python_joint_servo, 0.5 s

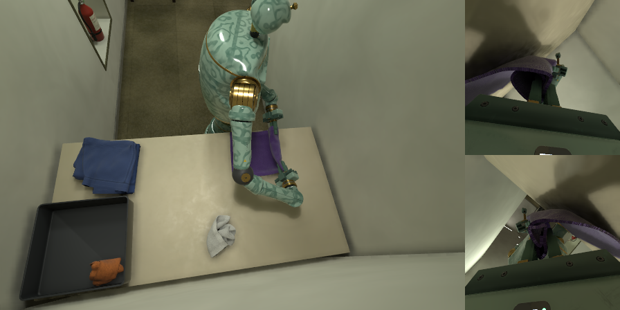R joints 12 51 -21 72 164 -124 55, 315 -319 85, -26 92 -31, -51 -40 -76, 17. L joints -7 7 -44 108 62 -42 78, 269 -132 86, 26 -92 -29, 60 -8 79, 6. Torso joints 384. Base. Camera 19 -831 1186, 3 43 -90, 99 14 10
right.servo_j([0.217, 0.887, -0.364, 1.249, 2.866, -2.158, 0.962])
right.gripper.move(0.017)
left.servo_j([-0.120, 0.130, -0.767, 1.882, 1.077, -0.738, 1.354])
left.gripper.move(0.006)
torso.move(0.384)
base.move(0.000, 0.000, 0.000)

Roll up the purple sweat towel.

right.servo_j([0.170, 0.839, -0.242, 1.275, 2.848, -2.247, 0.707])
right.gripper.move(0.009)
left.servo_j([-0.067, 0.192, -0.850, 1.893, 1.019, -0.650, 1.069])
left.gripper.move(0.003)
